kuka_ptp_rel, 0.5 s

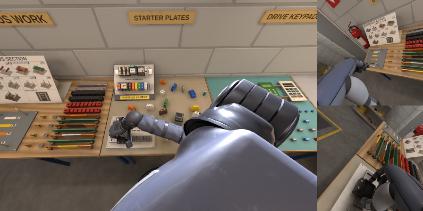R joints -2 13 -27 107 22 -64 -21, 412 -57 40, 1 -1 -100, 67 74 0, 26, tips 16 18 124, 15 72 125, 7 44 63, -10 43 56, -22 41 51. L joints 43 60 -11 118 62 -101 30, 496 359 431, 0 0 -100, -100 0 0, 96, tips 15 12 123, 21 -106 124, 4 -106 125, -13 -107 122, -28 -104 102. Torso joints 910. Base. Head -44 57. Camera 102 -48 727, 39 -37 -84, -69 -72 0

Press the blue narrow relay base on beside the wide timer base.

R: PTP_REL {A1 -2.75, A2 3.60, A3 7.24, A4 13.41, A5 0.93, A6 -9.56, A7 6.11}
R: GRIP(46.1)
R: SET_thumb({thumb_x -0.7, thumb_y -10.5, thumb_z 0.0})
R: SET_index({index_x 0.0, index_y 14.9, index_z 0.1})
R: SET_middle({middle_x 0.0, middle_y -0.7, middle_z 9.5})
R: SET_ring({ring_x 0.2, ring_y -2.2, ring_z 6.4})
R: SET_little({little_x 0.3, little_y -1.4, little_z 5.9})
L: PTP_REL {A1 0.16, A2 -0.09, A3 -0.14, A4 -0.06, A5 -0.07, A6 -0.07, A7 0.00}
